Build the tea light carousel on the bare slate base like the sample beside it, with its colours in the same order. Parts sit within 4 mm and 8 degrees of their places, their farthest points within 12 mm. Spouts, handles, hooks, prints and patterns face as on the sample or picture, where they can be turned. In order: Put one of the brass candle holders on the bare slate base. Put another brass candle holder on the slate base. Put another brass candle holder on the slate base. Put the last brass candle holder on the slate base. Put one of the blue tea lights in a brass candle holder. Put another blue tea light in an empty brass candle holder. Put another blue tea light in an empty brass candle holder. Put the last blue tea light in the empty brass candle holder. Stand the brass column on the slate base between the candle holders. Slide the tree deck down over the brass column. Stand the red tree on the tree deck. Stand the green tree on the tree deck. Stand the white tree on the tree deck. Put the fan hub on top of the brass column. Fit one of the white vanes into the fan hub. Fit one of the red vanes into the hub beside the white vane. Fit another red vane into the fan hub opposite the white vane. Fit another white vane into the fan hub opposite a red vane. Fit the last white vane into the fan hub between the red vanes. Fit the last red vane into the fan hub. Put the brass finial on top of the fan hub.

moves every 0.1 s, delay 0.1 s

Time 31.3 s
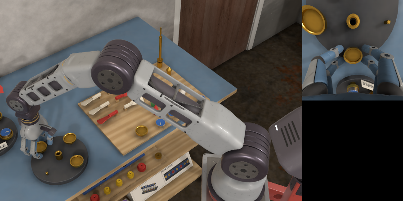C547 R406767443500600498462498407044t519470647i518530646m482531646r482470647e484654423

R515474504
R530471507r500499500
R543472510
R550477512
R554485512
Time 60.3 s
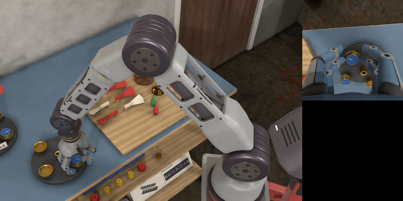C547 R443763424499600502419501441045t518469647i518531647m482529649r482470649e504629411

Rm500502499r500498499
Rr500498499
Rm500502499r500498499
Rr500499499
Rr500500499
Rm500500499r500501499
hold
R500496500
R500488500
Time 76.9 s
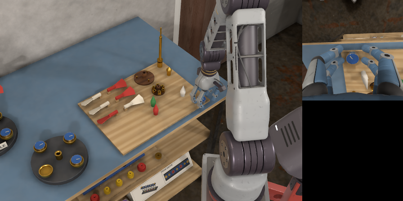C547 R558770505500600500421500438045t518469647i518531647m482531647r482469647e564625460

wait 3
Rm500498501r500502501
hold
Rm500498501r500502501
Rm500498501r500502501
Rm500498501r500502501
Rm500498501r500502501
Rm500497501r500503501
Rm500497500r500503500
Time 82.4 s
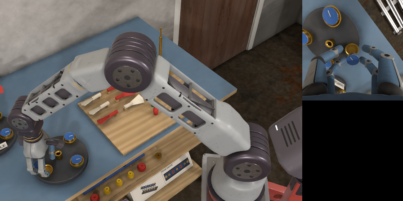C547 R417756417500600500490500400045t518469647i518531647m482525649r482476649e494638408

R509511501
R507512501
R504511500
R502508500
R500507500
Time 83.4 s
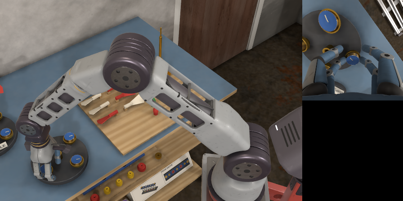C547 R420763418499600500491500400045t518469647i518531647m482525649r482475649e492639408

hold
Rm500504500r500496500
Rm500505500r500495500
hold
Rm500502500r500498500
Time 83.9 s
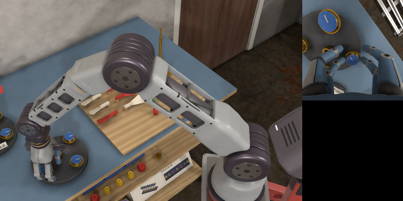C547 R420763418500600500491500400045t518469647i518531647m482530649r482470649e492639408

Rm500501499r500499499
Rm500502499r500498499
hold
Rm500501499r500499499
hold
Rm500499499
Rm500499499r500501499
R500496500t500504500i500497500m500495499r500505499
R500488501t500505500i500495500m500494500r500506499
R505480508t500505500i500495500m500495500r500506500
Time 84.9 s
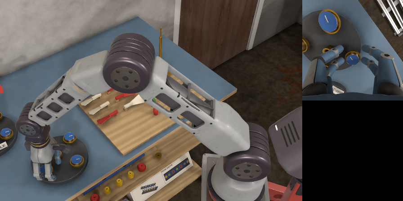C547 R420761418500600500491500400040t518473647i518528647m482528647r482471647e493638408

R515475521t500505500i500495500m500495500r500505500
R524473534500500499500t500505500i500495500m500495500r500505500
R528474541t500501500i500498500m500498500r500502500
R529477544500501498500t500505498i500493498m500492498r500508498
R531479545t500501500i500499500m500499500r500501500
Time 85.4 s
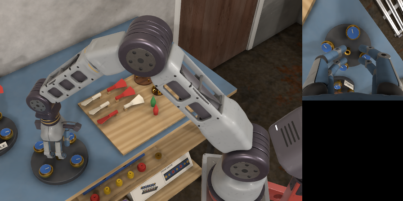C547 R432749434501600500490500400028t518478646i518522646m482522646r482478646e504629415

R531482546t500503499i500496499m500496499r500503499
R533483547500500499500t500507498i500490497m500491497r500509497
R532484547500500498500t500499501i500500501m500501501r500499501
R532485547
R531485547i500506502r500495502
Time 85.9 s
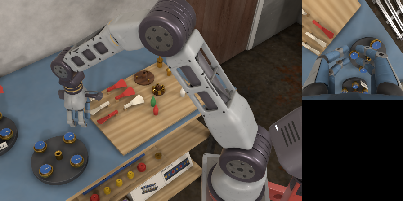C547 R447740458502600499490500401021t518481646i518518646m482519646r482481646e516623425

R532485547500500499500
R532485547m500501500
R532486547500500498500
R532486547
R532485547
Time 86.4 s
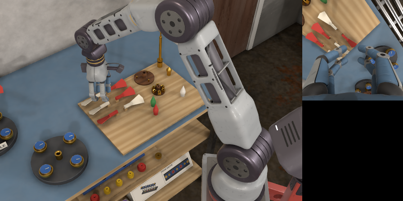C547 R464733482504600499490499400026t518479647i518521647m482521647r482479647e525621433

R532484548501501499500
R532485547
R532486547500500499500
R532485547500500499500
R532485548500500498500
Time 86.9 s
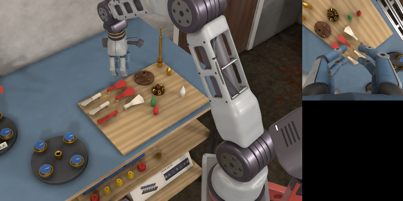C547 R480725507505600499489499401026t518479647i518521647m482521647r482479647e533622442

R532485547
R532486547
R532486547500500499500
R532487548
R532487548500501499500
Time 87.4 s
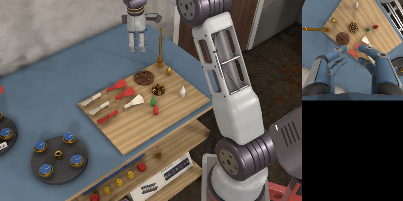C547 R496717531507600498490499401026t518479647i518521647m482521647r482479647e538626454

R532488548
R532491548500500498500
R531495546
R529501544501500498500
R525504536
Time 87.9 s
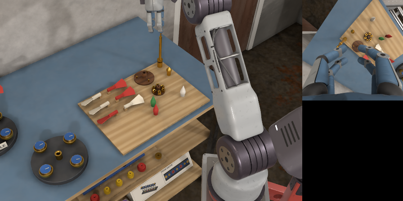C547 R512714554509600498489499401026t518479647i518521647m482521647r482479647e542637469

R518505526
R510503514
R503502506
hold
hold
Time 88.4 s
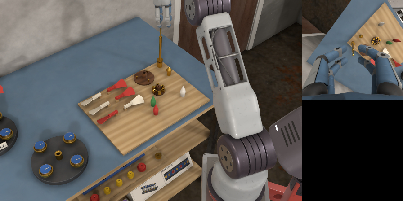C547 R517715562509600499489500401026t518479647i518521647m482521647r482479647e543642474

R500500500
R500501500
R500507500
R500516500
R501527499499501499500
R501535499
R501539498
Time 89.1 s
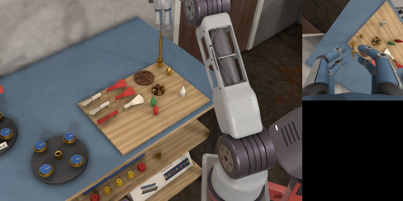C547 R518723562510599498488499401026t518479647i518521647m482521647r482479647e543644476

R502538498
R502536499
R501532500
R500526500
R500519500
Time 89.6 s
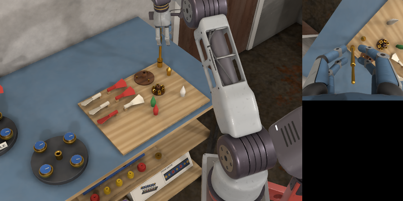C547 R518741561510599498488499401026t518479647i518521647m482521647r482479647e542648479

R500510500
hold
hold
hold
Rm500493498r500507498
Rm500492498r500508498
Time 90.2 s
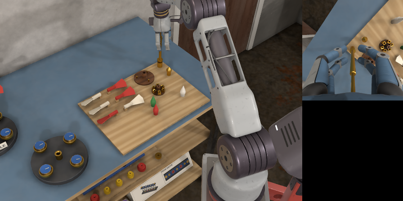C547 R518745561510599498488499401026t518479647i518521647m482521647r482479647e542648479

Rm500492498r500508498
Rm500492497r500508497
Rm500492497r500508497
Rm500492497r500508497
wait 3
R500493500m500493497
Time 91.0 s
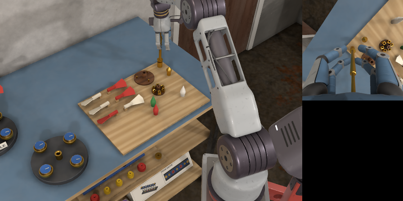C547 R518745561510599498488499401026t518479647i518521647m482512644r482488644e542648479

R500486500
R500480500
R499478499
R494476492
R487475483
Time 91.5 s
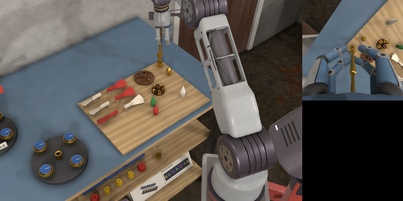C547 R518736560510599498488499401026t518479647i518521647m482512644r482488644e542645476

R479473472
R474474465
R470479459
R467486456
R466492454
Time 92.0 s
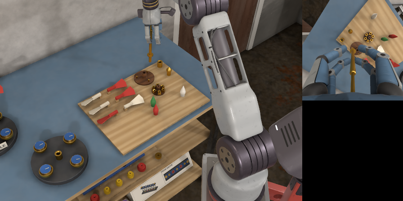C547 R504725542510599498488500401026t518479647i518521647m482512644r482488644e538633463

R466496454
R466499454
R466501453
R467502454
R467502454
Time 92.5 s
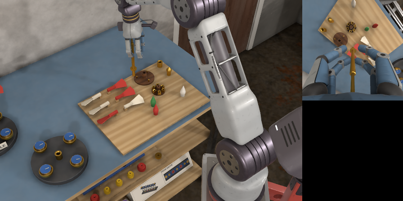C547 R487724518511599498488500401026t518479647i518521647m482512644r482488644e533626449

R466502454
R466502454
R467502454
R467502454
R466502454
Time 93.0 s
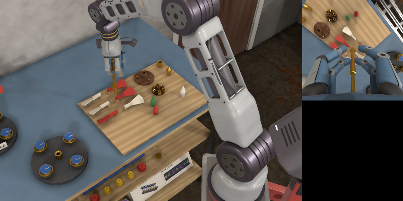C547 R470726495511599498488500401026t518479647i518521647m482512644r482488644e527622438

R466502454
R466502454
R466502454
R466502455
R466502454
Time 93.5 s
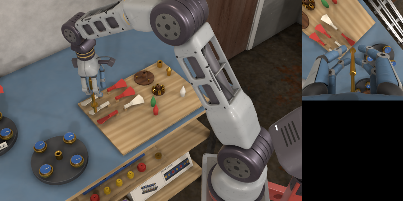C547 R453727471511599498488499401026t518479647i518521647m482512644r482488644e519623429

R467502454
R466503454
R466503455
R467503455
R469503458
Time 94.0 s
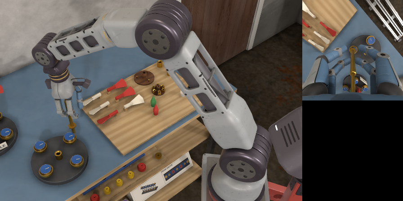C547 R436728448511599498488499401026t518479647i518521647m482512644r482488644e510626420

R473506462
R480507473
R487508483
R494505493499500500500
hold
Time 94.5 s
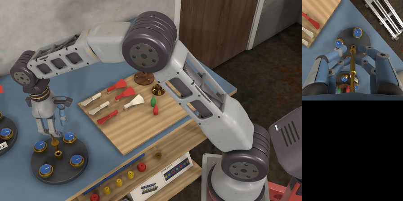C547 R427732435511599498488499401026t518479647i518521647m482512644r482488644e504630415

hold
hold
R501505499502500500500
R501509498504500499500
R500511498
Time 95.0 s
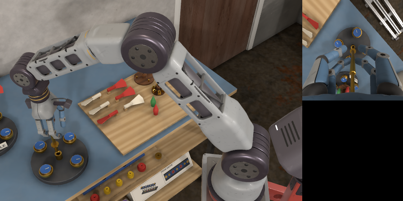C547 R427734435511599500488501401026t518479647i518521647m482512644r482488644e503630415

R500509499
R501508500
R500508500
R500509500
R500511500
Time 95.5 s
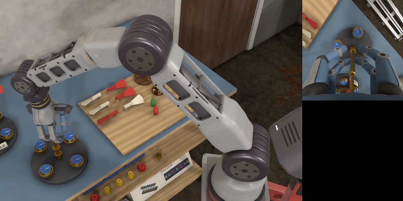C547 R427738435512599501488502401026t518479647i518521647m482512644r482488644e501631415

R501512500
R500514500
R501516500
R501516500
R501515500
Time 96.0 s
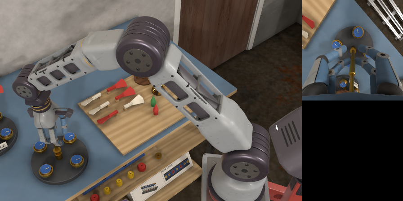C547 R427742435511599501488502401026t518479647i518521647m482512644r482488644e500633415

R501514500
R501512500
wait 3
R502506500
R502501500
R502500500
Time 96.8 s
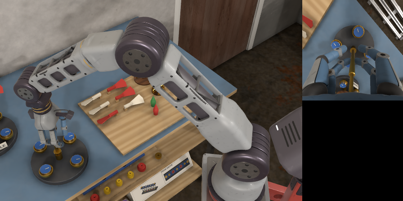C547 R427743435511599501488502401026t518479647i518521647m482511644r482488644e500633415

hold
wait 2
Rm500503499r500497499
hold
Rm500503499r500497499
Rm500504499r500497499
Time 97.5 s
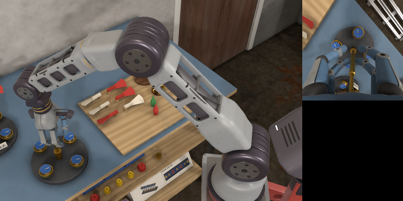C547 R428743435512599501488502401026t518479647i518521647m482515643r482485643e500633415

Rm500507502r500493502
Rm500505502r500494502
Rm500502502r500497502
Rm500501501r500499501
Rm500501501r500499501
Rm500501501r500499501
Rm500501501
hold
Rm500500501
R503499499t500496500i500503500m500503501r500497501
R508494498t500493499i500507500m500507500r500493500
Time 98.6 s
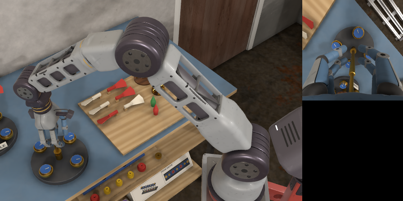C547 R428743435512599501488502401026t518479647i518521647m482521646r482479646e500633415

R514485498500501501500t500492500i500508500m500508500r500492500
R518475498501503503500
R522475508501506506500
R526485525501508507500t500499500
R528497540501509508500i500501500
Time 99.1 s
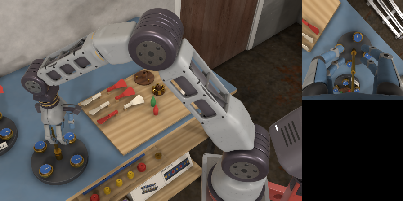C547 R436734436506600501482502402043t518470647i518529647m482529647r482471646e513623415

R530505545501508507500
R530508546501506506500
R530510547501505505500
R530510547502505505500
R530511547502506504500
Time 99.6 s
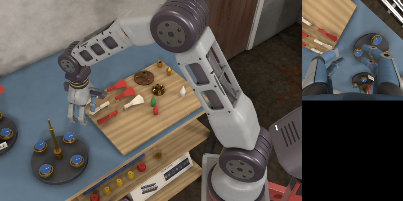C547 R450737460495600502470501405044t518470647i518530647m482529647r482470646e523619424

R530510546502506504500
R530511546502505505500
R531511546502505505500
R530511546502506505500
R530511546502506504500
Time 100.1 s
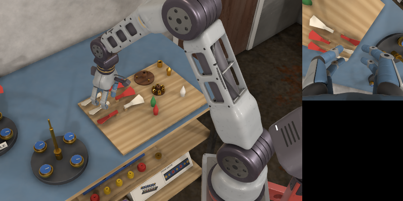C547 R466743484487599506461500408044t518470647i518530647m482529647r482470646e530619434

R530510546503505504500
R530511546503505504500
R530511546503506505500
R529512546502506505500
R530512546503506505500
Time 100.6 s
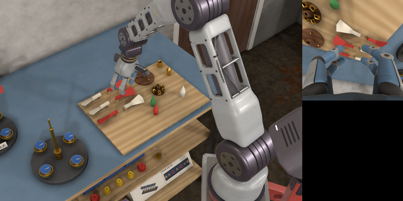C547 R480748507480597512452500412044t518470647i518530647m482529647r482470646e536623447

R530512545503505504500
R530512545503506504500
R528513543503506505500
R526514540503506505500
R521513532503505504500
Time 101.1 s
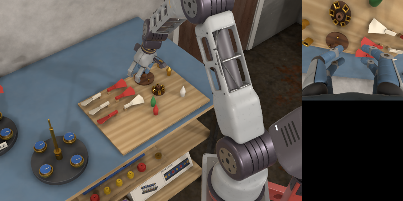C547 R495754530473595518444500417044t518470647i518530647m482529647r482470646e542629460

R514509523
R508505512502502501500
R503502505
hold
hold
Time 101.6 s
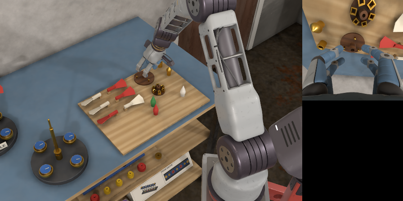C547 R500758539471593522440500420044t518470647i518530647m482529647r482470646e544632464

R500500500
R500501500
R500506500
R500513500500499500500
R500520501
R500523501499499500500
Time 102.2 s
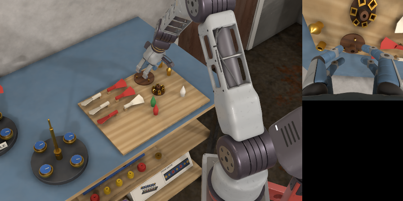C547 R500761539471593522441500420044t518470647i518530647m482529647r482470646e543634466

R500521500
R500516500
hold
R500503500
hold
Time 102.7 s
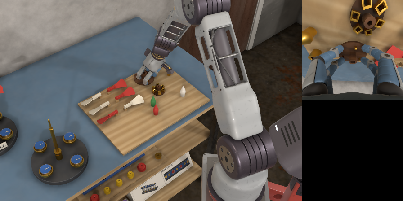C547 R500769539471593521441499419044t518470647i518530646m482529647r482470646e542638470

hold
Rt500494500i500506500m500494500r500506500
Ri500507500m500493500r500507500
Ri500508500m500493499r500507499
Ri500504500m500493499r500507499
Ri500501500m500493499r500507499
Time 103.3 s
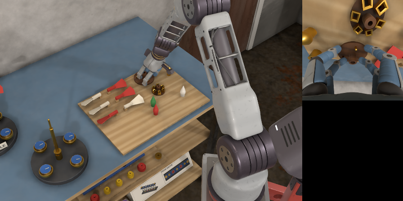C547 R500769539471593521441499419057t518464647i518538646m482522646r482478646e542638470

Ri500499500m500493499r500506499
Rm500493499r500506499
Rm500493499r500506499
Ri500499500
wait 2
R499492499
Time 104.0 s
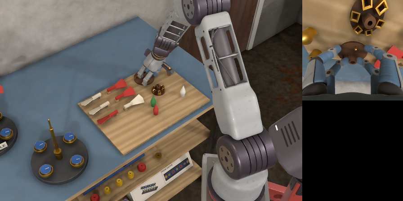C547 R500769539471593521441500419056t518464647i518537646m482516646r482483646e542638470

R497484495
R489475485500501500500
R482471474500503500500
R476467466500503500500
R473468461500503500500
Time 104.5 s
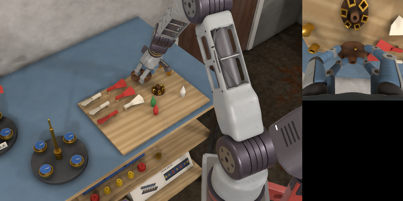C547 R495758532471593522439500421056t518464647i518537646m482516646r482482646e541629459

R471470459500503500500
R471471458500503500500
R470472458500503500500
R470473457499503500500
R469473457499504500500
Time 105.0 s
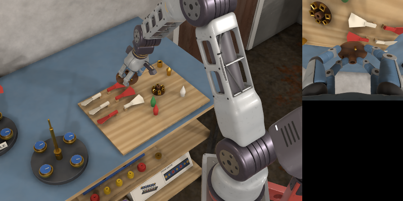C547 R481743511473593524435500424056t518464647i518537646m482516646r482482646e538618440

R470474457499504500500
R469474457500503500500
R470474456500503500500
R470474456500503501500
R470475457499503501500
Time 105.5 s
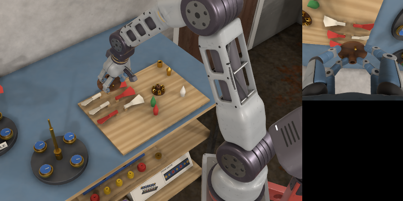C547 R465730488474593525430500428056t518464647i518537646m482516646r482482646e539612423

R469475457499503500500
R469474457499504500500
R470474456500504500500
R470475457500503500500
R469476456499503500500
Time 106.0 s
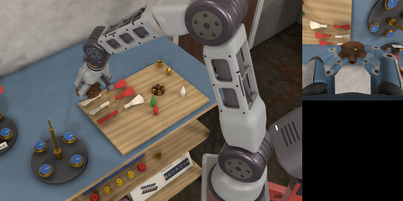C547 R450717466476593526426500433056t518464647i518537646m482516646r482482646e538610413

R468477456499503501500
R468481455500503501500
R468485455500503500500
R469493456499503500500
R472499460499503500500
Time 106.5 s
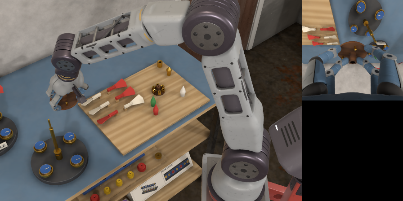C547 R434707443477593527422500437056t518464647i518537646m482516646r482482646e532612406

R479503470500503500500
R486503480
R493502491
R497501497499500501500
hold
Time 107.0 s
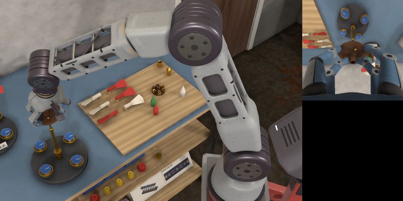C547 R426708432478593528420500439056t518464647i518537646m482516646r482482646e527614403

hold
hold
R501507500500501501500
R501514500500502501500
R501516500
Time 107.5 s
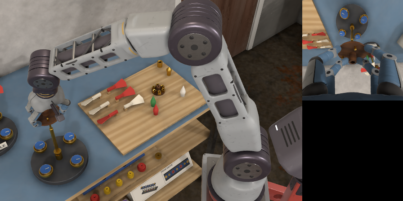C547 R427710432477593528420498440056t518464647i518537646m482516646r482482646e527614403

R501514500
R500512500
R500513500
R500516500
R500521500
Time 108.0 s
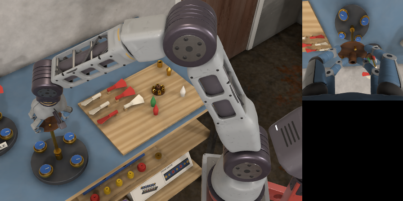C547 R427717432477593528419498441056t518464647i518537646m482516646r482482646e524615404

R499521500
R499518500
R500514500
R500513500
R500515500
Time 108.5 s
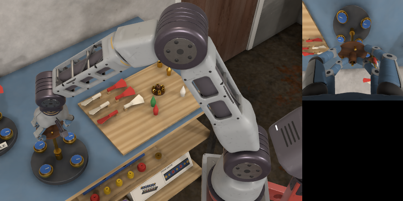C547 R426726432478593528419498441056t518464647i518537646m482516646r482482646e520617404

R500521500
R500529500
R500535500
R499538500
R499539500
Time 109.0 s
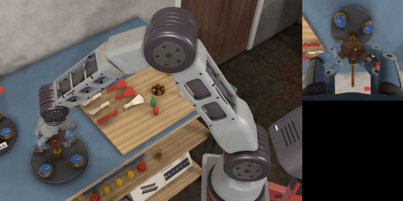C547 R426740432478593528419498441056t518464647i518537646m482516646r482482646e512622405

R500537500
R500532500
R500522500
R500514500
R500506500
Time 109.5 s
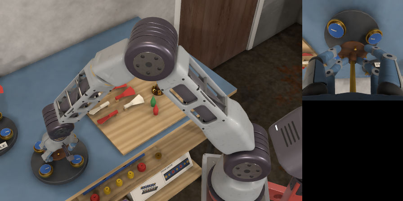C547 R426755432478593528419498441056t518464647i518537646m482516646r482482646e504628406

R500503500
hold
hold
Rm500504499r500495499
Rr500496499
Rm500504499r500496499
